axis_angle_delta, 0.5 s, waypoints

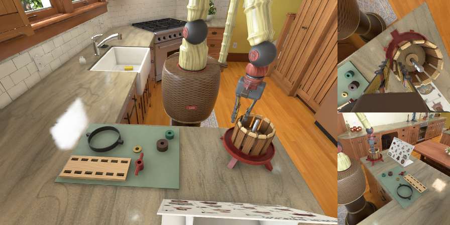R 457 171 182, 1 -1 -100, 53 85 -1, 24. Base. Camera 1028 -127 653, -79 -1 -62, -2 100 1

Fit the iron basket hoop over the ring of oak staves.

position: -0.3 -5.3 6.2; rotation: -0.04 -0.01 -1.00 4.1; gripper: 4.6
base: 0.0 0.0 0.0
